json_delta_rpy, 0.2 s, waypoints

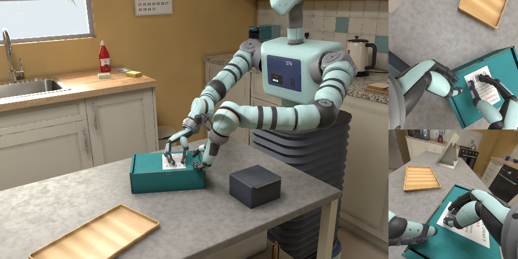R 678 96 90, 26 48 -84, 88 -47 0, 17, tips 13 24 104, 18 54 105, 3 54 105. L 639 142 101, 11 -87 -49, -26 -50 82, 13, tips 13 -26 105, 17 -53 105, 4 -51 105. Base. Camera 1227 1062 605, -51 -79 -34, -84 55 -3

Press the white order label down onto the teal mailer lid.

{"right": {"position": {"x": -25.9, "y": -48.8, "z": 0.0}, "rotation": {"roll": 0.0, "pitch": 0.3, "yaw": 0.9}, "thumb": {"thumb_x": 0.0, "thumb_y": 0.5, "thumb_z": -0.5}, "index": {"index_x": 0.0, "index_y": 0.1, "index_z": 0.0}, "middle": {"middle_x": -0.2, "middle_y": 0.7, "middle_z": 0.4}}, "left": {"position": {"x": 0.9, "y": 0.2, "z": -5.0}, "rotation": {"roll": -0.1, "pitch": 0.2, "yaw": 0.2}, "grip": 0.26, "thumb": {"thumb_x": 0.0, "thumb_y": 0.6, "thumb_z": 0.0}, "index": {"index_x": 0.1, "index_y": -0.6, "index_z": 0.0}, "middle": {"middle_x": -2.0, "middle_y": -13.9, "middle_z": 3.0}}, "base": {"forward": 0.5, "left": 0.7, "turn_left": 0.0}}
